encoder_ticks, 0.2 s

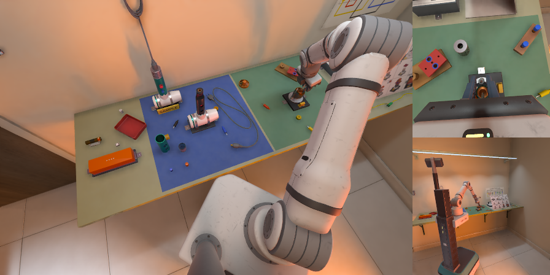R joints -8 52 82 -37 35 79, 754 27 84, 32 -29 -90, -67 -74 0, 22. Torso joints 528. Base. Head 28 63. Camera -20 180 739, 40 21 -89, 47 -88 0
1952,2636,2986,1632,2441,2951,22,528,0,0,2048,2364,2764

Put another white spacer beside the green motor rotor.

1948,2591,2998,1662,2463,2904,22,528,0,0,2048,2364,2764
